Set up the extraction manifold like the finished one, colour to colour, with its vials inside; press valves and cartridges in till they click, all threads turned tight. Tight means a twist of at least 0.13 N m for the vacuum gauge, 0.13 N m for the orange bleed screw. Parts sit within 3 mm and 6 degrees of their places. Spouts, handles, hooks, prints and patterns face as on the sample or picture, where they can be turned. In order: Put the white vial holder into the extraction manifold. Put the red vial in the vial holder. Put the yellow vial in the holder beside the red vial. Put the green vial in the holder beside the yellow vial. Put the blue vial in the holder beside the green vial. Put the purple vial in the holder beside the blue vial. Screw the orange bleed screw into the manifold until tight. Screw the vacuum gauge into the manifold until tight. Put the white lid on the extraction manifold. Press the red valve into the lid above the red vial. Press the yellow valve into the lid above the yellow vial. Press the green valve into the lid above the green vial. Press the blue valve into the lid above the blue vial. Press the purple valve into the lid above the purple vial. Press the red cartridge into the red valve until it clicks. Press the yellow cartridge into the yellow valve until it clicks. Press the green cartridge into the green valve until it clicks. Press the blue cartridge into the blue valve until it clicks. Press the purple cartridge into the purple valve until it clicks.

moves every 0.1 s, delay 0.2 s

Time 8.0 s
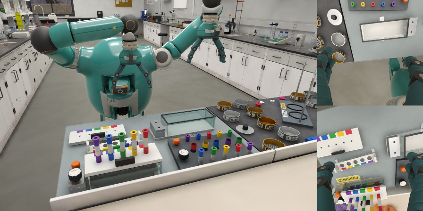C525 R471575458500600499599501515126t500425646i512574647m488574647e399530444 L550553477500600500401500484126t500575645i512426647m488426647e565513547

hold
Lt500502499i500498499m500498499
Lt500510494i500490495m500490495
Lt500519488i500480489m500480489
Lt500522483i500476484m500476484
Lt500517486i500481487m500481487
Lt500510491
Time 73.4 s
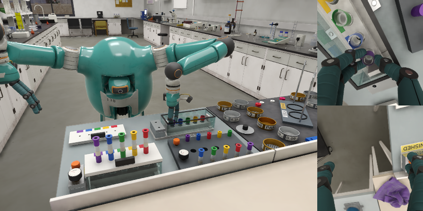C525 R384575398500600499599500515126t500425646i512574647m488574647e340541455 L515620461502600506473506404011t500514645i512486646m488487647e573543499

L500482499500499500500e499489504
L501475495500491500500i500499500m500497500
L501472489500482500500t500501500
L502480480500474500500t500501500
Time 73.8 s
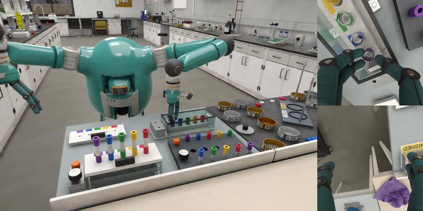C525 R384575398500600499599500515126t500425646i512574647m488574647e340541454 L515615461502600505474506404018t500518646i512482646m488483647e573541500

L503492473500468500500
L503502472500465500500
L503507473499464500500
L503510474499464500500
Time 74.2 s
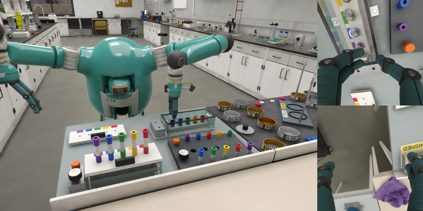C525 R384575398500600499599500515126t500425646i512574647m488574647e340541454 L516607453500600505510505401020t500519646i512482646m488482647e571538499

L502512474499464500500e493503487
L503515472499466500500m500501500e490502484
L503515470499469500500
L502514475499481500500
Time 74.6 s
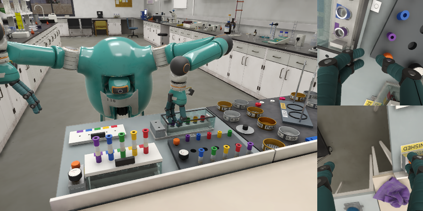C525 R384575398500600499599500515126t500425646i512574647m488574647e340541454 L517611441498600504560505420020t500519646i512482646m488481647e569540493

L502513482499493499500
L501507491
L500502497500500500500
L500500500
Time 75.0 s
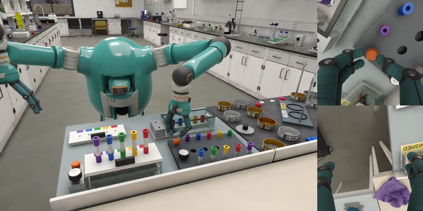C525 R384575398500600499599500515126t500425646i512574647m488574647e340541455 L518617431497600502581503442020t500519646i512482646m488482647e565542486

hold
Lt500504500i500497500m500496500
L500502500t500506500i500495500m500494500
L500505499
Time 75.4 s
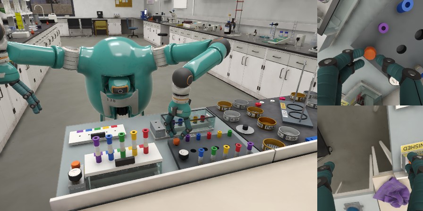C525 R384575398500600499599500515126t500425646i512574647m488574647e340541455 L518617430497600502581503442021t500520646i512481646m488482647e565543486

L500508499
L500510499
L500509500
L500507500
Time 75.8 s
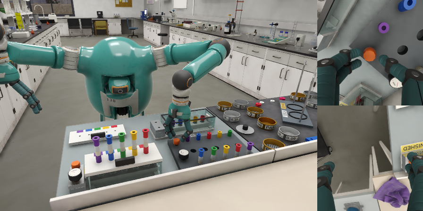C525 R384575398500600499599500515126t500425646i512574647m488574647e340541455 L518621429497600502581503442031t500525646i512477646m488477647e564544485

hold
hold
hold
Lt500495500i500505500m500506500
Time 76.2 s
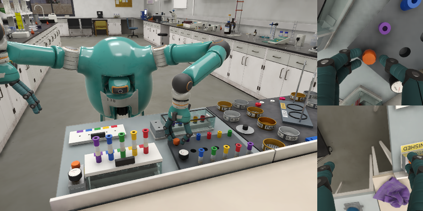C525 R384575398500600499599500515126t500425646i512574647m488574647e340541455 L518622429497600502581503442031t500525646i512477646m488476647e564545485

hold
L500500500500501500500t500495500m500506500
Lt500495500i500505500m500506500
Lt500495500m500506500
L500499500t500499500i500505500m500502499
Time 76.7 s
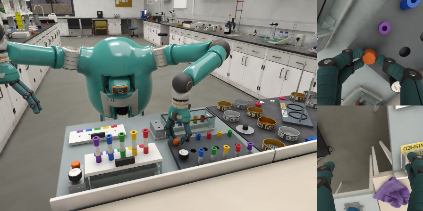C525 R384575398500600499599500515126t500425646i512574647m488574647e340541455 L518622429497600502581503441021t500519646i512481646m488482647e564545485

L500497500t500495498i500502499m500504498
L500495500t500487495i500508497m500510496
L500489500500499500500t500479491i500513495m500516494
L499483501t500478490i500515494m500518493
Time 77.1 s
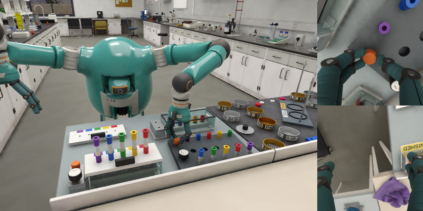C525 R384575398500600499599500515126t500425646i512574647m488574647e340541455 L518622429497600502581503441017t500518646i512484647m488484647e564545485

L497475505500498500500i500516493
L493470511500495500500
L485472524500488500500
L476480538500483500500t500485493i500511496m500513495e503483513
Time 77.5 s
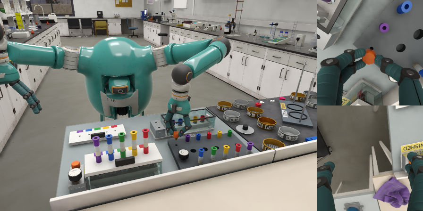C525 R384575398500600499599500515126t500425646i512574647m488574647e340541455 L517613431497600502582503443014t500516645i512484646m488485647e565542486

L470491546501480500500t500486494
L469500547501480500500t500484493i500512496m500514495
L471505544501483500500t500482492i500513495m500515494
L474507539501487500500t500480491i500515494m500517493
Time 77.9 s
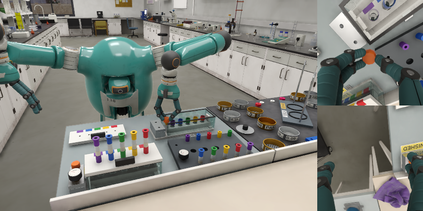C525 R384575398500600499599500515126t500425646i512574647m488574647e340541454 L507606448497600501594503466015t500516645i512484646m488485647e566536492

L482508528501493500500t500479490i500516494
L490509516t500482492i500514495m500516494
L496506506t500484493i500512495m500514495
L499502501t500486494i500511496m500513496
